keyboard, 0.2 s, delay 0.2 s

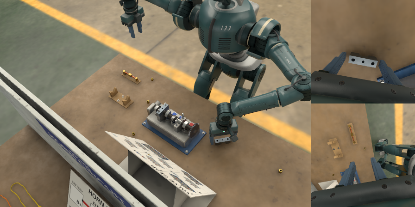R -213 827 1174, 0 100 0, 67 0 74, 40. L 149 1120 697, 0 100 0, -99 0 -10, 87. Base. Camera 1141, -11 76 64, 99 14 0

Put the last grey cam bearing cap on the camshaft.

L> x40
